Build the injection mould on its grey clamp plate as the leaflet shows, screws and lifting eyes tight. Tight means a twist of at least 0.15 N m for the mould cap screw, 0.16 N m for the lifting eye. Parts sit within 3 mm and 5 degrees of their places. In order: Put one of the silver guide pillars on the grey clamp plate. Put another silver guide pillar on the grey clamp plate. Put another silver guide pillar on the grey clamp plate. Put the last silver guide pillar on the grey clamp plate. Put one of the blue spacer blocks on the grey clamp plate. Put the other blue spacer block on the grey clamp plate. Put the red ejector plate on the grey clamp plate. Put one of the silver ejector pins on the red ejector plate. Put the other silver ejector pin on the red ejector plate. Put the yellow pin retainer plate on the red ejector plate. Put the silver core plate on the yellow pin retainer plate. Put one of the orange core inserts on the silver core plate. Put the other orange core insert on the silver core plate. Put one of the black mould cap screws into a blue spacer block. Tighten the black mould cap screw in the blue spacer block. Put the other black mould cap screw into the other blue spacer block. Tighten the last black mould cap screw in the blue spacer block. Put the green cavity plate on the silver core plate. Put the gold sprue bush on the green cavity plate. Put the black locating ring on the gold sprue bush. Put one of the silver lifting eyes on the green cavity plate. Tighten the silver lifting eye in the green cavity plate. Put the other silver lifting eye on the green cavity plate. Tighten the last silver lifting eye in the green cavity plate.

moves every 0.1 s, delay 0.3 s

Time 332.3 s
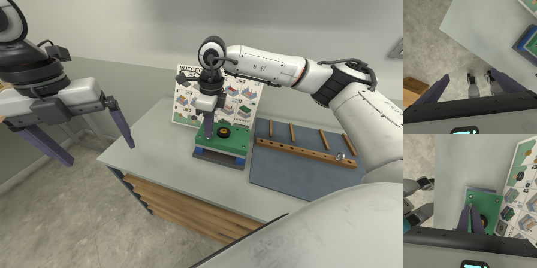C545 R505592344500600500532500595007e577537327 L436572307500600500592500539128e386518253

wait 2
R500502500500521500500
R500502500500543500500
R500502500500551500500
R500502500500552500500
R500501500500552500500
R500501500500552500500e499496500
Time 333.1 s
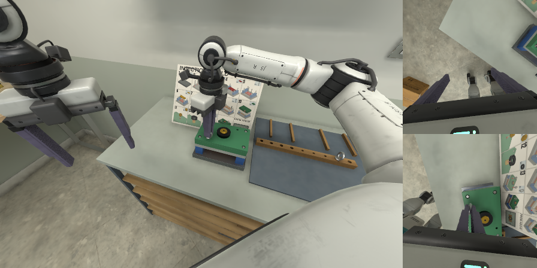C545 R506592344500600500567500574007e578537327 L436572307500600500592500539128e386518253

R500501500500552500500
R500501500500552500500
R500501500500552500500
R500500500500552500500
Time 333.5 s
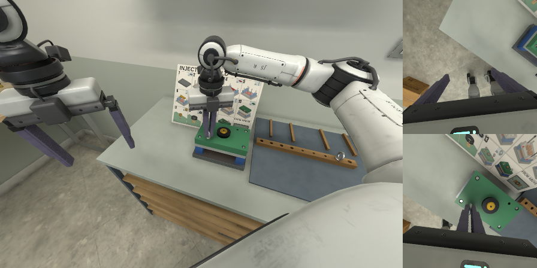C545 R506592344500600500600500504007e578537327 L436572307500600500592500539128e386518253

R500500500500551500500
R500500500500551500500
R500500500500552500500e499496500
R500500500500548500539
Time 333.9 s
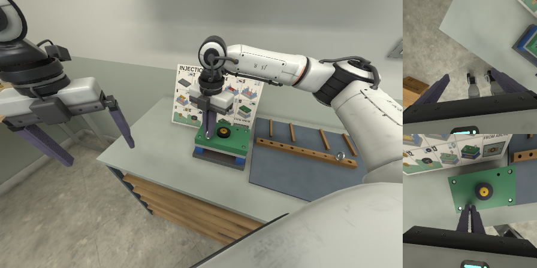C545 R506592344500600500580500439007e578536327 L436572307500600500592500539128e386518253

R500500500500529500500
R500500500500510500500
hold
hold
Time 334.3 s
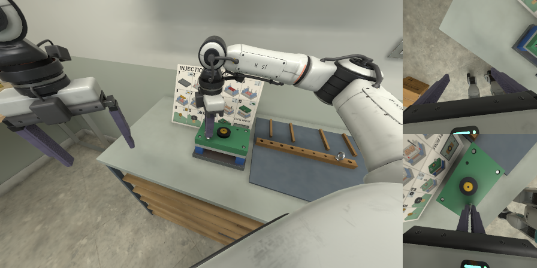C545 R506592344500600500511500401007e578535327 L436572307500600500592500539128e386518253

hold
R500500500499496500500
R500500500499477500500
R500500500500456500500
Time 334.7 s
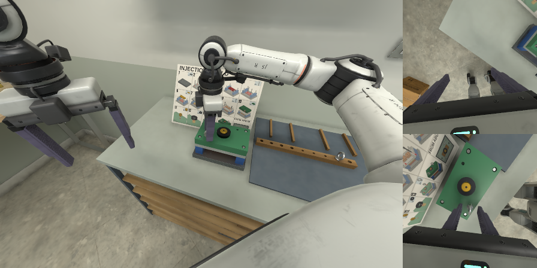C545 R506592344500600500507500400046e578535327 L436572307500600500592500539128e386518253

R500500500501447500500
R500500500500446500500
R500500500500446500500
R500500500500445500500e500499500
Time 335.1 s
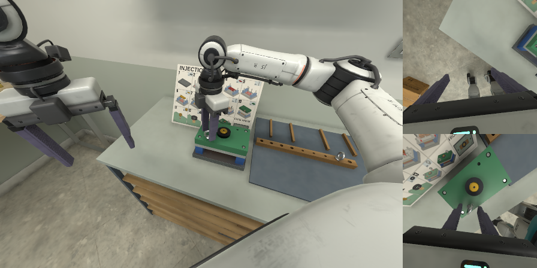C545 R506592344500600499550499413046e578536327 L436572307500600500592500539128e386518253

R500500500500445500500
R500500500500446501500
R500500500500446501500
R500500500500445500500
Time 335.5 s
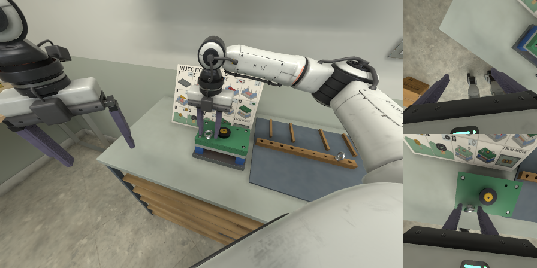C545 R506592344501600500598499478046e577537327 L436572307500600500592500539128e386518253

R500500500500445500500
R500500500500446500500
R500500500500446500500e500499500
R500500500500445500500
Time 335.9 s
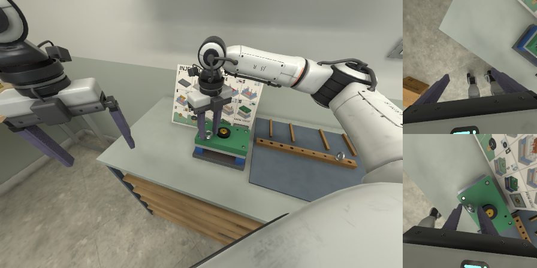C545 R506592344500600500582500558046e578537327 L436572307500600500592500539128e386518253

R500500500500445500500
R500500500500446500500
R500500500500446500500
R500500500500445500500
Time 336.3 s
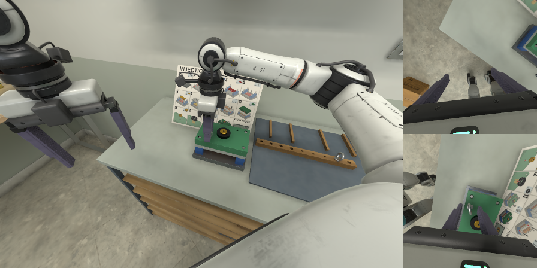C545 R506593344500600500512500599046e577538327 L436573307500600500592500539128e386518253

R500500500499445500500
R500500500499446500500
R500500500500446500500
R500500500500445500500e501498500 Le501500500
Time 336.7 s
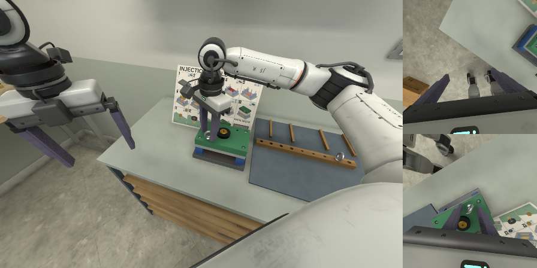C545 R506593344500600500435500576046e577539327 L436573307500600500592500539128e386518253

R500500500500445500500
R500500500500446501500
R500500500500446500500
R500500500500445500500
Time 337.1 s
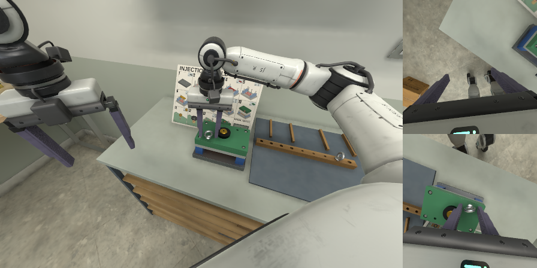C545 R505592344500600500400500503046e577539327 L436572307500600500592500539128e386518253

R500500500500445500500
R500500500500449500460
R500500500500469500460
R500500500500489500460
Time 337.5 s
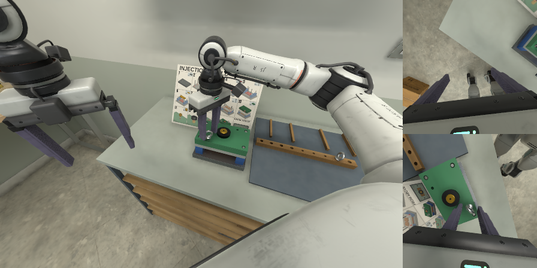C545 R506592344500600500431499428046e577539327 L436572307500600500592500539128e386518252

hold
R500500500500500500472
hold
hold
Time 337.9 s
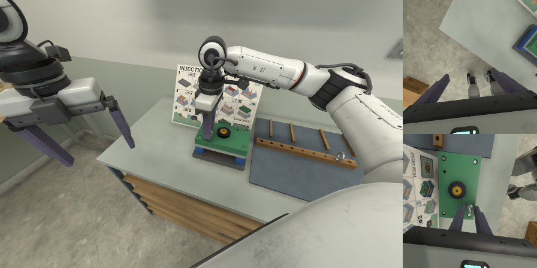C545 R506592344500600499463499407018e577540327 L436572307500600500592500539128e386518252

hold
R500500500500523500500e501495499
R500500500500546500500
R500500500500554500500
R500500500500555500500
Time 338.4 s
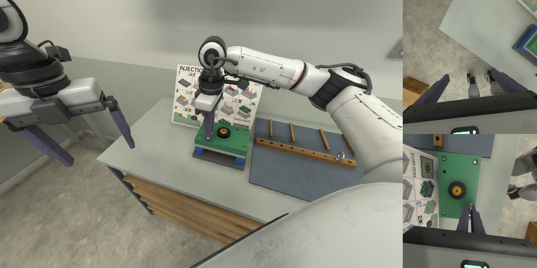C545 R506592344500600500463500407007e577540327 L436572307500600500592500539128e386518252

R500500500500555500500
R500500500500555500500
R500500500500555500500
R500500500500554500500
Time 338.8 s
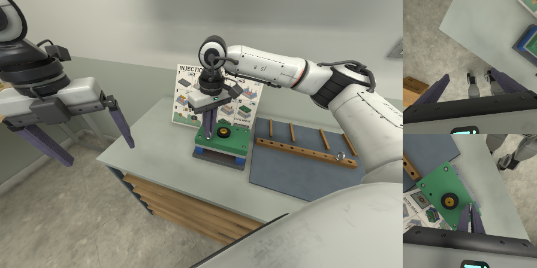C545 R506592343500600500409500458007e578538327 L436572307500600500592500539128e386518252

R500500500500554500500
R500500500500555500500
R500500500500555500500e499495500
R500500500500555500500
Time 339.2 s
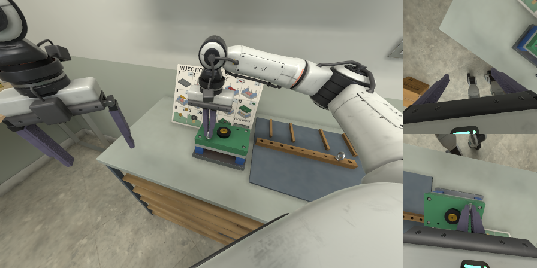C545 R505592344500600500404500530007e578539327 L436572307500600500592500539128e386518252

R501500500500555500500
R501500500500554499500
R500500500500554499500
R500500500500555500500
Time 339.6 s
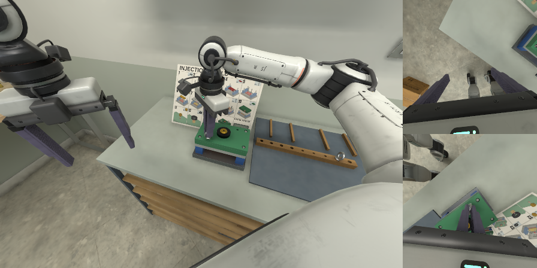C545 R505592344500600500467500594007e578538327 L436572307500600500592500539128e386518252

R501500500500555500500
R501500500500555500500
R500500500500555500500e499495500
R500500500500555500500
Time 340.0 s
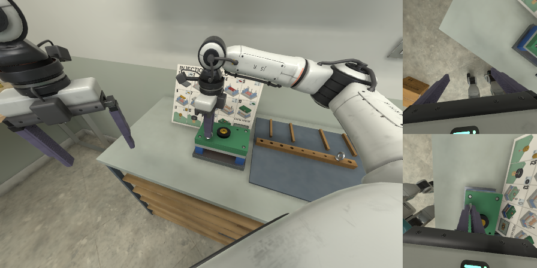C545 R505592344500600500548500588007e578538327 L436572307500600500592500539128e386518252

R500500500500555500500
R500500500499554500500
R500500499500554500500
R500500499500555500500
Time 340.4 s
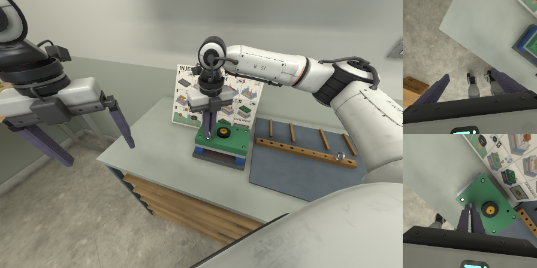C545 R505592344500600500597500523007e578536327 L436572307500600500592500539128e386518252

R500500500499555500500
R500500500499555500500
R500500500500555500500
R500500500500551500539e499496500
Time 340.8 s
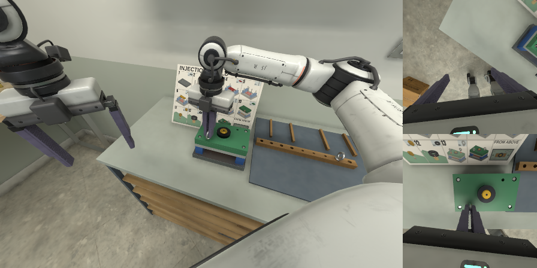C545 R506592344500600500588500453007e578536327 L436572307500600500592500539128e386518252

R500500500499531500500
R500500500500511500500
hold
hold
